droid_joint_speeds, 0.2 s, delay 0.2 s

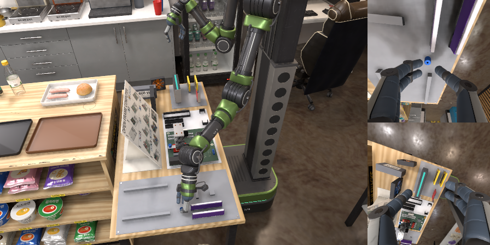R joints 27 -2 142 32 -109 148, 392 -315 345, 0 0 -100, -91 -41 0, 65, tips 0 -42 145, 12 40 146, -12 40 146. L joints 45 17 63 -27 -45 -117, 468 632 44, 24 0 -97, 0 100 0, 24, tips 0 21 146, 12 -20 147, -12 -20 146. Torso joints 767. Base. Camera 493 1291 1068, -6 -75 -65, -99 11 -4

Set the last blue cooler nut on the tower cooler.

[0.00, 0.00, 0.00, 0.00, 0.00, 0.00, 0.48, 0.000, 0.000, 0.000, 0.000, 0.000, 0.000, 0.000, 0.000, 0.000, -0.01, 0.00, 0.00, -0.01, 0.00, 0.01, 0.81, 0.000, 0.000, 0.000, 0.000, 0.000, 0.000, 0.000, 0.000, 0.000, 0.000, 0.000, 0.000, 0.00]
